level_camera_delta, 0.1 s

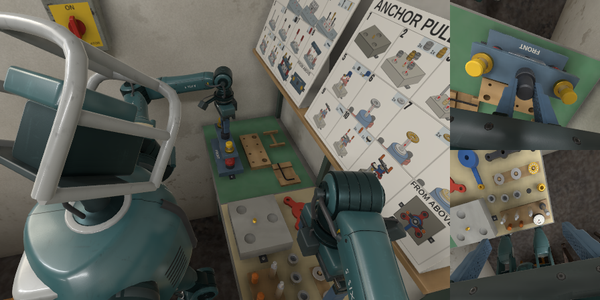R 152 482 198, 0 100 0, 16 0 -99, 110. L -19 622 779, 0 100 0, -31 0 95, 24. Base. Camera 1605, -2 69 72, 100 3 0

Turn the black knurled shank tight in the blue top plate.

R500500500 L499498499500510500476 B500500500
